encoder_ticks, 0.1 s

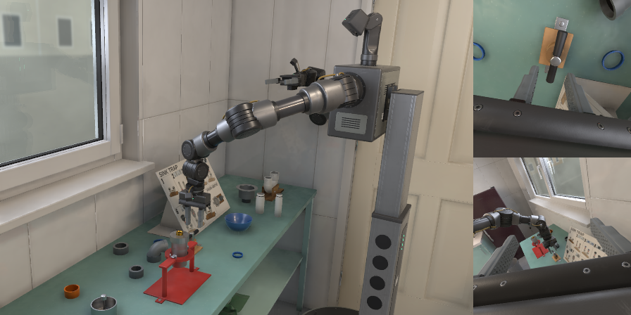R joints 52 25 -21 140 -65 -18 -75, 446 -17 610, 35 94 -7, 93 -35 -9, 110. L joints 69 53 -105 66 -56 1 21, 494 531 109, 0 0 -100, 99 12 0, 41. Torso joints 898. Camera -394 1822 779, 47 -84 -25, -87 -50 5
2645,2336,1810,3637,1312,1847,1194,110,2829,2655,859,2794,1409,2060,2290,41,898

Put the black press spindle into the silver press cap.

2645,2336,1810,3636,1312,1847,1193,110,2823,2651,856,2782,1419,2062,2280,41,898
